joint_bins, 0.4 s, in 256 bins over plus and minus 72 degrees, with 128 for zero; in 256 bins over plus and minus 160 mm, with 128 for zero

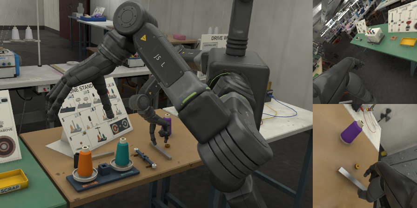R joints 82 57 -121 110 -86 89 7, 237 -321 56, -17 20 -97, -76 -65 0, 26, tips 15 18 124, 15 75 125, 6 43 74, -10 40 66, -22 39 60. L joints 115 91 -74 121 84 -100 43, 331 432 453, 0 -1 -100, -96 -29 0, 96, tips 15 12 123, 21 -106 124, 4 -106 125, -13 -107 122, -28 -104 102. Torso joints 377. Base. Camera 93 1070 711, 12 -94 -32, -99 -15 7

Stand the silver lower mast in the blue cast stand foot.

128 128 128 128 127 128 128 69 128 128 128 128 128 128 128 128 128 128 128 128 128 128 128 128 128 128 128 128 128 128 255 128 128 128 128 128 128 128 128 128 128 128 128 128 128 128 128 128 128 128
